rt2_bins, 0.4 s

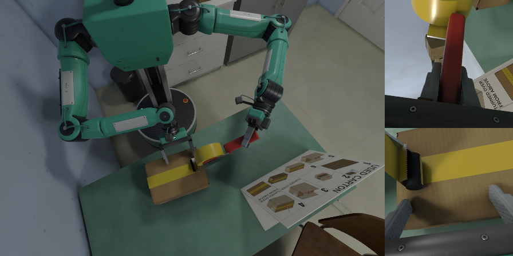R 617 87 910, 68 8 -73, 11 -99 0, 110. L 664 336 1052, 72 -59 -37, -6 48 -88, 22. Base. Camera 831 119 1658, -41 6 -91, 21 98 -3

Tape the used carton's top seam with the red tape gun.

0 128 128 128 128 128 128 0 126 139 126 125 127 128 255 128 128 128
